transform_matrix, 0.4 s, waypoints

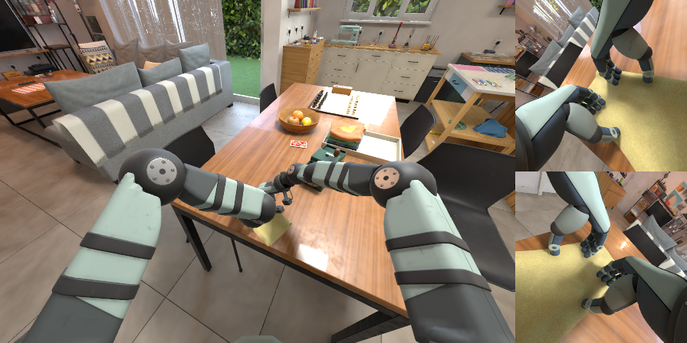R 579 -22 768, -11 8 -99, 40 91 3, 45, tips 13 10 105, 18 68 106, 3 69 105, -11 69 102. L 524 30 766, 8 -10 -99, -87 -49 -2, 46, tips 12 -10 104, 18 -69 105, 3 -69 105, -11 -69 102. Base. Head 0 42. Camera 139 -1 1340, 74 0 -67, 0 -100 0
right matrix: -0.908 0.404 -0.115 0.579 0.397 0.914 0.078 -0.022 0.137 0.025 -0.990 0.768; gripper: 0.045; thumb: 0.013 0.010 0.105; index: 0.018 0.068 0.106; middle: 0.003 0.069 0.105; ring: -0.011 0.069 0.102
left matrix: 0.482 -0.873 0.079 0.524 -0.868 -0.487 -0.096 0.030 0.123 -0.023 -0.992 0.766; gripper: 0.046; thumb: 0.012 -0.010 0.104; index: 0.018 -0.069 0.105; middle: 0.003 -0.069 0.105; ring: -0.011 -0.069 0.102
base: 0.000 0.000 0.000
head: 0.001 0.733

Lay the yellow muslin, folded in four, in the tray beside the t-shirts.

right matrix: -0.907 0.404 -0.115 0.578 0.397 0.914 0.078 -0.021 0.136 0.025 -0.990 0.763; gripper: 0.046; thumb: 0.013 0.011 0.105; index: 0.017 0.068 0.106; middle: 0.003 0.068 0.105; ring: -0.011 0.068 0.102
left matrix: 0.482 -0.873 0.079 0.524 -0.868 -0.488 -0.096 0.030 0.122 -0.022 -0.992 0.762; ring: -0.011 -0.069 0.103
head: 0.001 0.734
